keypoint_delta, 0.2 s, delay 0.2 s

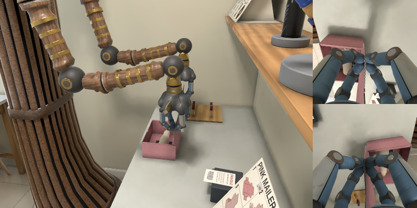R 72 528 945, 5 99 13, -42 -10 90, 5, tips 0 -13 173, 12 0 172, 2 12 172, -11 -1 172. L 134 529 1259, -1 99 -14, 75 10 65, 4, tips 0 12 173, 12 0 172, 1 -12 172, -11 1 172. Base. Camera 1490, -1 40 92, 100 2 0

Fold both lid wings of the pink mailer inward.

R476501513502500491526501487t500511493i480500487m496480487r518502487 L473501498505500506528501500t500488492i480501486m498520486r520499485 B500500500
